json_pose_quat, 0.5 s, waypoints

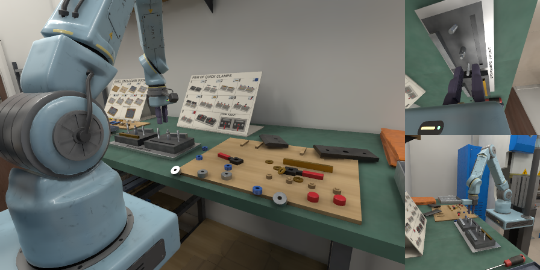R 462 204 118, 1 0 -100, -100 0 -1, 17. Base. Camera -61 -343 267, 79 55 -28, 56 -83 -6
{"arm": {"position": [0.462, 0.204, 0.118], "rotation": [0.004, -0.709, 0.706, -0.002], "gripper": 0.017}, "base": [0.000, 0.000, 0.000]}

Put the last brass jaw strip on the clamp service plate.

{"arm": {"position": [0.483, 0.012, 0.117], "rotation": [0.003, -0.712, 0.702, -0.002]}}
